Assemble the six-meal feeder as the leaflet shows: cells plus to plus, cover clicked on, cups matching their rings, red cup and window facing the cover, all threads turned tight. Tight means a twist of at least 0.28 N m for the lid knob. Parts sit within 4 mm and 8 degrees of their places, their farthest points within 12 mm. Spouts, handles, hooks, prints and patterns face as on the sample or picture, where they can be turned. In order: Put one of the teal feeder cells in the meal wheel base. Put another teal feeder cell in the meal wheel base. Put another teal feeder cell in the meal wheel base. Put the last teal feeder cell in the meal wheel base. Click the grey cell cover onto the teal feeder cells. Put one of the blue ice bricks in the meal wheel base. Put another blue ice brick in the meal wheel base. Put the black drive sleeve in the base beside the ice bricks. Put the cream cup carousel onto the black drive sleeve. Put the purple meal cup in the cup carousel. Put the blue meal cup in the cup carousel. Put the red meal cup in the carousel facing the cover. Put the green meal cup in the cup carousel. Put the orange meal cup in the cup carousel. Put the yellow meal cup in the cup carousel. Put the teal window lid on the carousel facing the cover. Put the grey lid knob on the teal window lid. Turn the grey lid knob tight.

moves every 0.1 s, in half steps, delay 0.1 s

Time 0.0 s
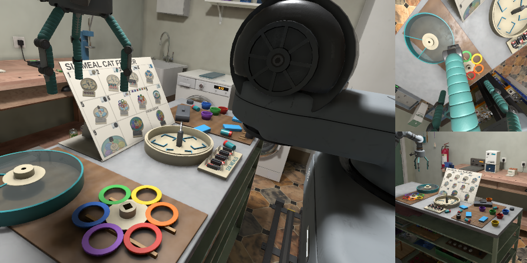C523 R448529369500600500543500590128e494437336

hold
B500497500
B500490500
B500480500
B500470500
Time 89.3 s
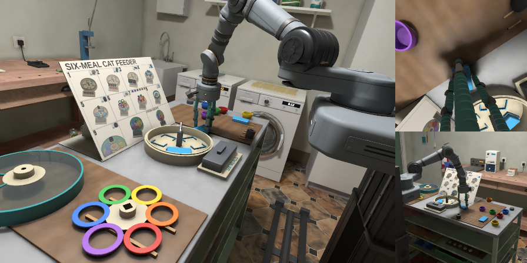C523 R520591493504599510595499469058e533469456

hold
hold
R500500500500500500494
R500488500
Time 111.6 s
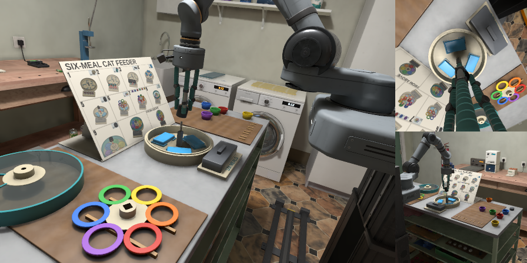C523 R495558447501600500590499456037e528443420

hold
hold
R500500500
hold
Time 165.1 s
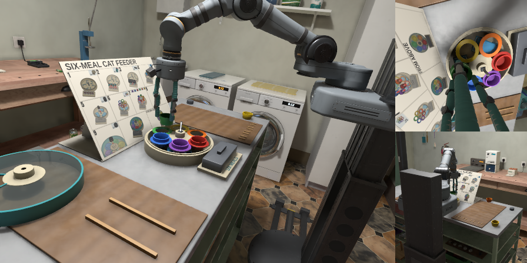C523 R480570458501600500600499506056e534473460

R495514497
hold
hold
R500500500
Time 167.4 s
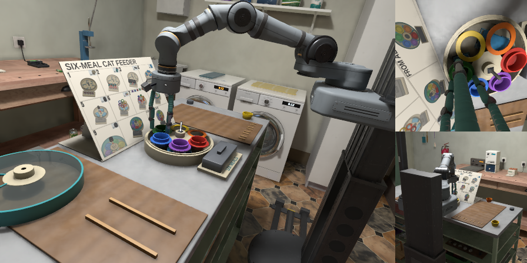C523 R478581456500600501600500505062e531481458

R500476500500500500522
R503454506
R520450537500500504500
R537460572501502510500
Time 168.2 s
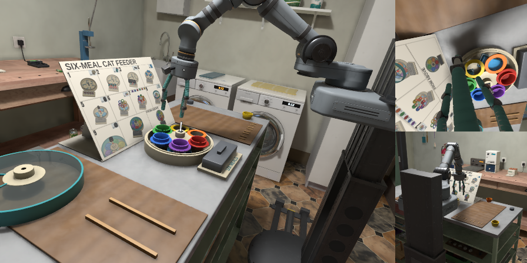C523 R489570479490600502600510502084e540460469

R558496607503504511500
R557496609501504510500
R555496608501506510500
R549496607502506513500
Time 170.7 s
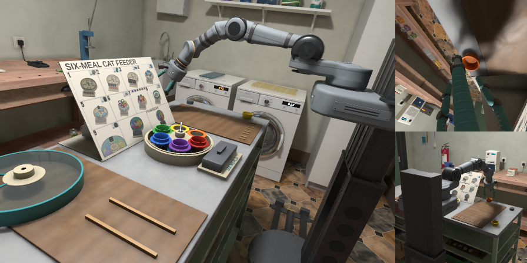C523 R458579549448585509584552485084e541488516

R494524499499498502500
R497530498
R498526499
R498520499
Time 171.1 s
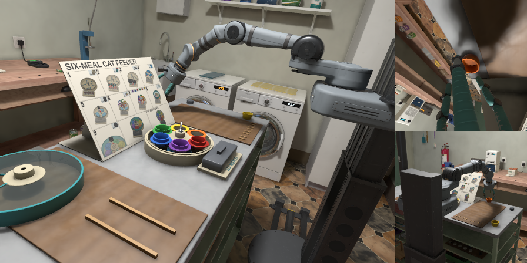C523 R457584549448585508584553486084e541492516

R499512502
R500508500
hold
hold
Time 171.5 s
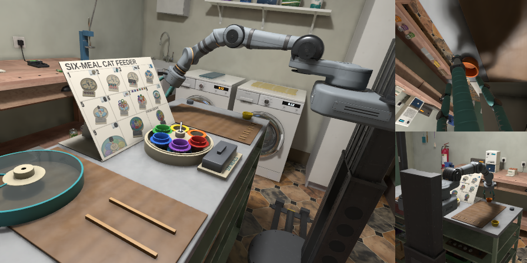C523 R457587549448585508584553486084e541495517

hold
hold
R500500500500500500480
hold
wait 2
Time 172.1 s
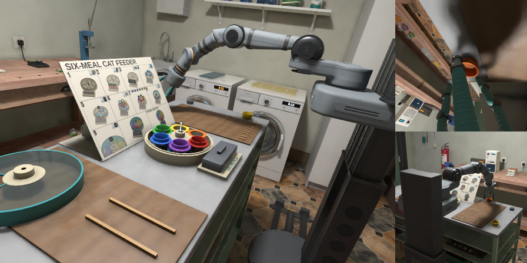C523 R457587549448585508584553486080e540495517

hold
hold
R500496500
R500476500
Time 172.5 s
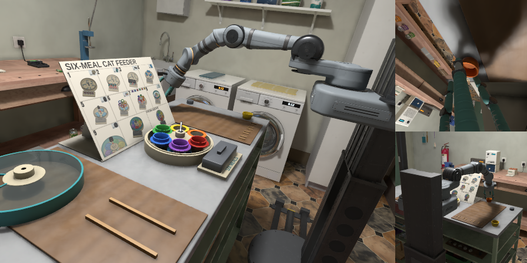C523 R457587549448585508584553486067e540495516

R503452499
R508426498
R517410491501496498500
R549426475502486497500
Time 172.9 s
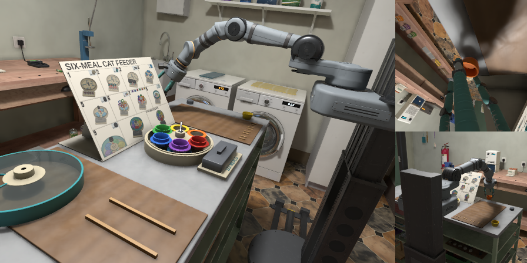C523 R458577549447585509583553486067e541486516

R583456460501478494500
R602480451500474493500
R608496449500472493500
R609504447500470493500
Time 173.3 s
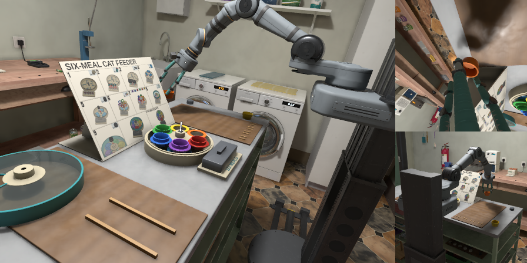C523 R473565541449586503586551498067e549464514

R610506446500470493500
R609506443499470495500
R607504439498470496500
R588504424498468496500
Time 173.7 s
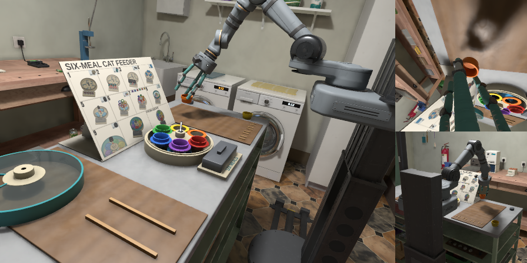C523 R496565530452588493586548517067e559453513

R567506404498466496500
R534506388498468496500
R509504380497472498500
R499504377497472498500
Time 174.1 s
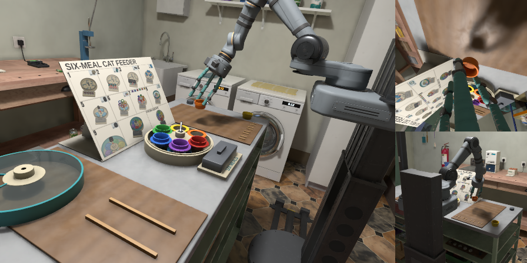C523 R510565510456588481580548537067e563447506

R496502380497472501500
R494500379496474502500
R496500380496474502500
R495502380496474502500
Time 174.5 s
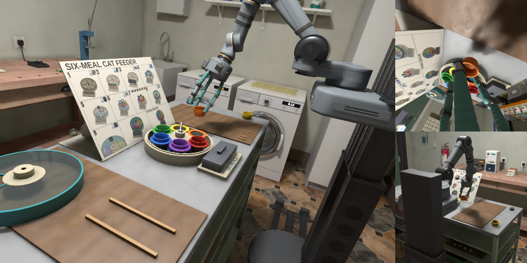C523 R509566484460587471571549551067e558447492

R496504387495476504500
R496510407497480505500
R497518434498486503500
R498522464499492502500
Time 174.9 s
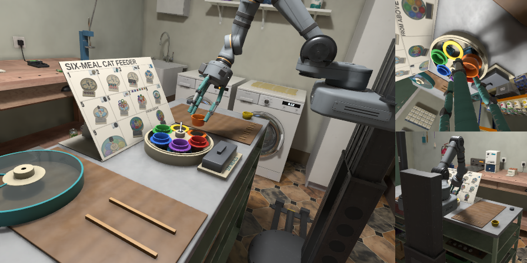C523 R508567460464586463559552562067e554448479

R500520488
R501510498
hold
hold
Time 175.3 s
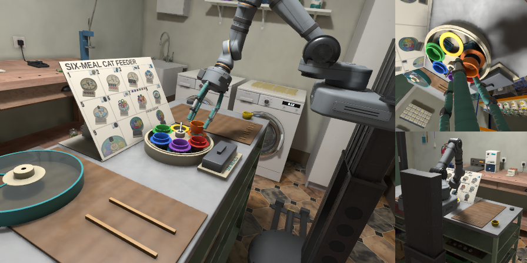C523 R508571455465585461557553564067e551452476

hold
hold
hold
hold
R501514503498498499500
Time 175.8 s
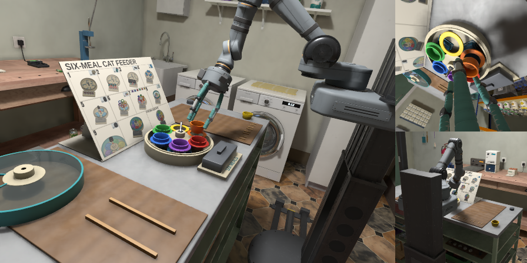C523 R508571455465585461557553563067e551451476

R502526504
R502530504
R502526501499500502500
R503520499
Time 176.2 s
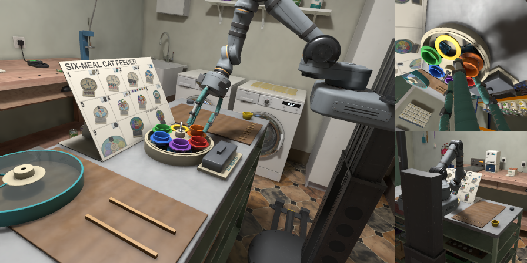C523 R509576455465585460556553563067e549455478

R500514500
hold
hold
hold
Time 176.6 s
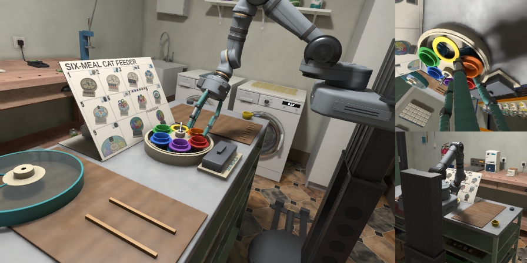C523 R509578455465584460556554563067e548458479

hold
R500500500500500500506
hold
hold
hold
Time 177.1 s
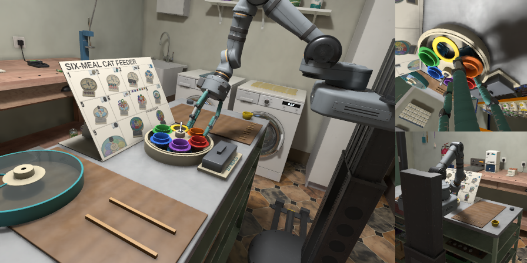C523 R509578455465584460556554563074e548458479

hold
hold
R500476500500500500512
R505454507499502497500
R527458537498514487500
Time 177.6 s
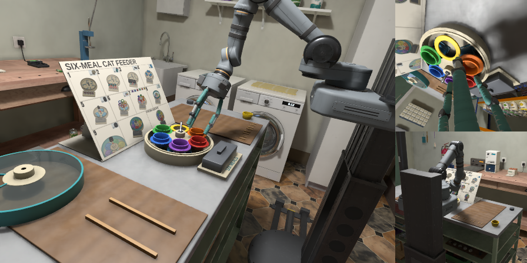C523 R509575455465585460556553563076e549457479

R552474569498528476500
R567492592497536468500
R574506600497542466500
R577514600498544467500
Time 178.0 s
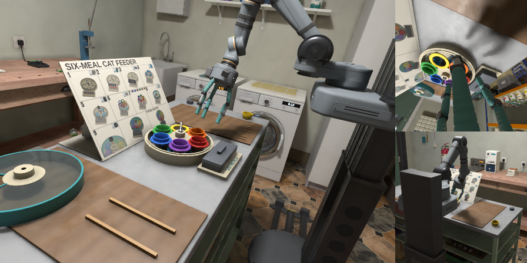C523 R520570471473590466577542548085e555448486

R577516600500544468500
R577514600503544467500
R577514602505544468500
R577514602505546471500
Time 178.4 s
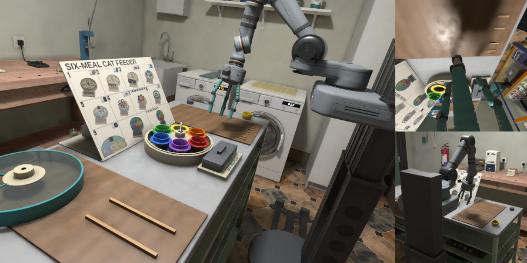C523 R537573493484595473596521518085e561445501

R577514602507546472500
R577514600510546471500
R575514599512546472500
R576512601512546475500
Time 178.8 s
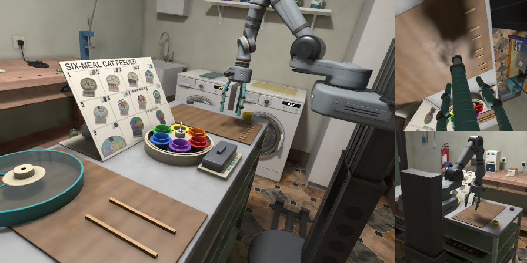C523 R554575515497598482599500483085e567445516

R576512601514548476500
R577512600516548477500
R578512601518548476500
R576512601520548477500
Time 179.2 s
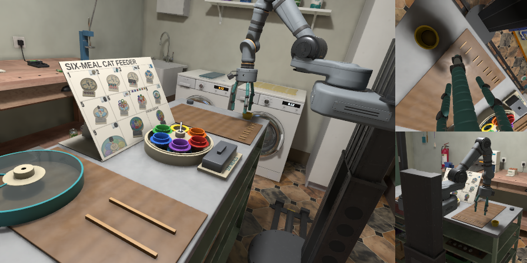C523 R570578537509599490585487449085e574447529

R572512599521544480500
R564508585519538483500
R549506567517530487500
R532504544512520491500
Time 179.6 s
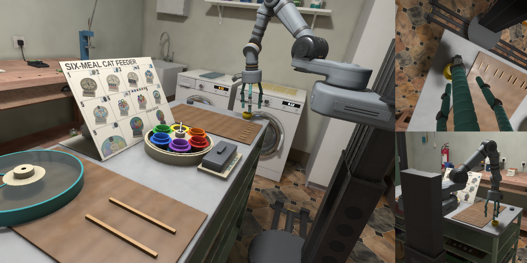C523 R585580556520598498563486424085e580451539

R517502526508512493500
R507500511
hold
hold
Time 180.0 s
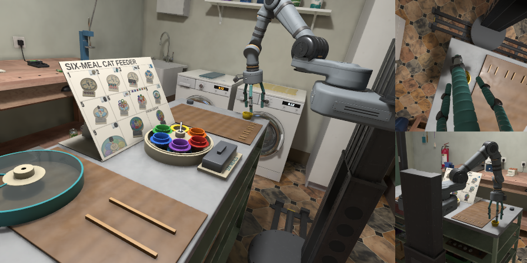C523 R589581561524597501556487418085e582453542

hold
hold
R499512502
R496524502503500499500
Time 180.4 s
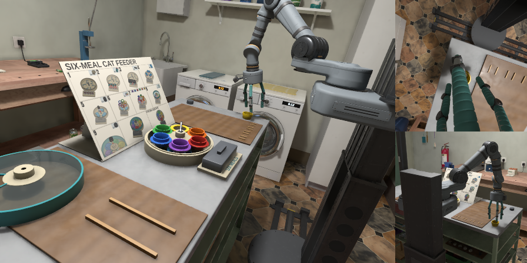C523 R589581561524597502556488418085e581453541

R496528502
R497526501
R500520500
R500514500
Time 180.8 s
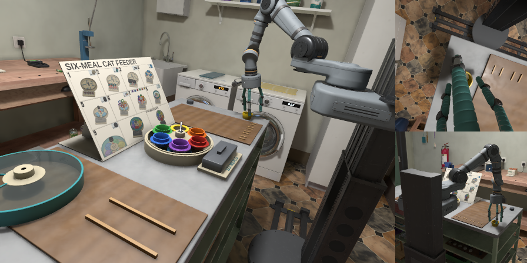C523 R588587561524597502556488418085e579458544

hold
hold
hold
hold
hold
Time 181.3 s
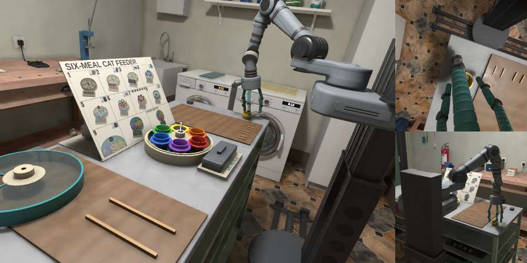C523 R588588561524597503556488418085e579459544

R500500500500500500479
hold
hold
hold
hold
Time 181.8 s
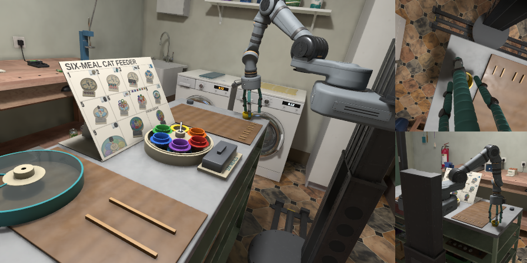C523 R588588561524597503556488418069e579459544

hold
hold
R500500500500500500495
R498490496
R493472492
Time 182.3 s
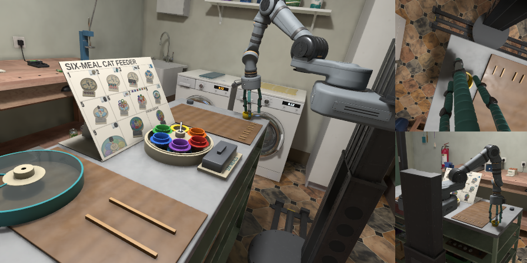C523 R588588561524597503556488418067e579459544

R472466472
R446474441
R426482420
R417486411
